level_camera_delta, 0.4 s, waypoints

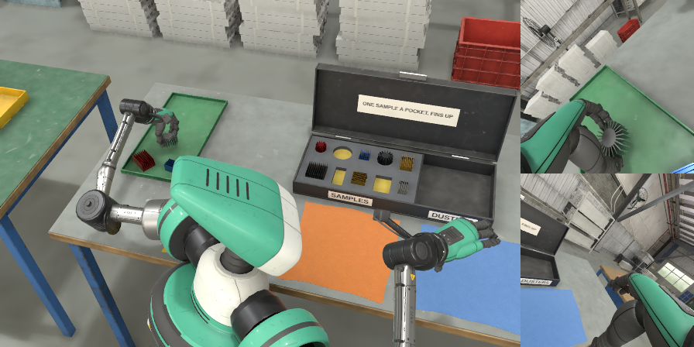R 355 938 678, 37 90 22, 78 -43 45, 96, tips 15 -12 123, 21 106 124, 4 106 125, -13 107 122, -28 104 102. L -376 1201 1362, 0 100 0, -43 0 -90, 51, tips 15 -9 124, 24 -76 125, 7 -75 125, -9 -41 57, -21 -40 53. Base. Camera 1253, -4 71 70, 100 6 0

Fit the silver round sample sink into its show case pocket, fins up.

R500500500 L560480490500500500485t501487499i498508499m500506499r499497498l500499498 B500500500
